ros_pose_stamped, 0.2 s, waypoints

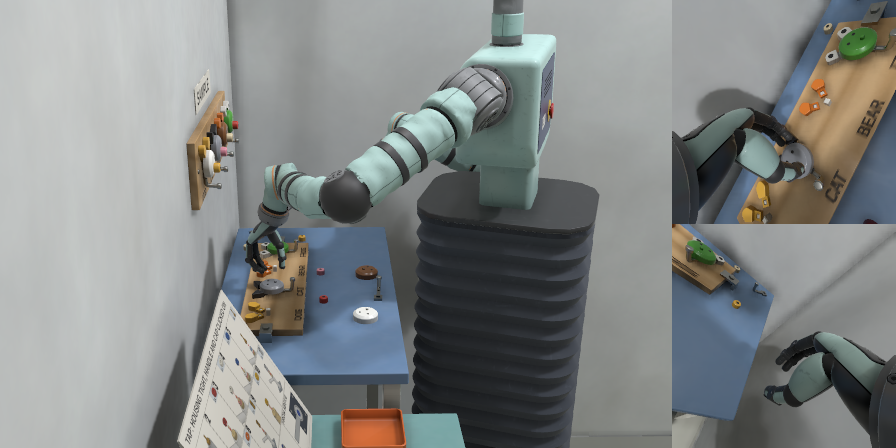R 362 -197 935, 0 0 -100, 100 0 0, 31, tips 12 17 104, 20 61 105, 5 61 105. L 433 255 910, -31 -2 -95, -95 -1 31, 34, tips 13 -16 104, 20 -62 105, 5 -63 105. Base. Camera -243 1709 1639, 32 -87 -37, -94 -34 -1
right_pose: {position: {x: 0.3616, y: -0.1969, z: 0.9352}, orientation: {x: 0.706, y: 0.708, z: 0.000, w: 0.000}}
right_gripper: {position: 0.0310}
right_thumb: {thumb_x: 0.0123, thumb_y: 0.0174, thumb_z: 0.1041}
right_index: {index_x: 0.0198, index_y: 0.0609, index_z: 0.1054}
right_middle: {middle_x: 0.0054, middle_y: 0.0611, middle_z: 0.1052}
left_pose: {position: {x: 0.4333, y: 0.2553, z: 0.9104}, orientation: {x: 0.704, y: -0.693, z: -0.105, w: 0.114}}
left_gripper: {position: 0.0338}
left_thumb: {thumb_x: 0.0126, thumb_y: -0.0161, thumb_z: 0.1042}
left_index: {index_x: 0.0199, index_y: -0.0622, index_z: 0.1053}
left_middle: {middle_x: 0.0054, middle_y: -0.0629, middle_z: 0.1049}
base: {forward: 0.0000, left: 0.0000, turn_left: 0.000}

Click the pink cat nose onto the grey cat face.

right_pose: {position: {x: 0.3618, y: -0.1970, z: 0.9350}, orientation: {x: 0.706, y: 0.708, z: 0.000, w: -0.003}}
right_thumb: {thumb_x: 0.0123, thumb_y: 0.0169, thumb_z: 0.1045}
right_index: {index_x: 0.0198, index_y: 0.0611, index_z: 0.1054}
right_middle: {middle_x: 0.0054, middle_y: 0.0614, middle_z: 0.1052}
left_pose: {position: {x: 0.4333, y: 0.2553, z: 0.8964}, orientation: {x: 0.705, y: -0.693, z: -0.104, w: 0.113}}
left_gripper: {position: 0.0145}
left_thumb: {thumb_x: 0.0126, thumb_y: -0.0280, thumb_z: 0.1042}
left_index: {index_x: 0.0200, index_y: -0.0521, index_z: 0.1054}
left_middle: {middle_x: 0.0054, middle_y: -0.0528, middle_z: 0.1050}
base: {forward: -0.0002, left: 0.0002, turn_left: 0.000}
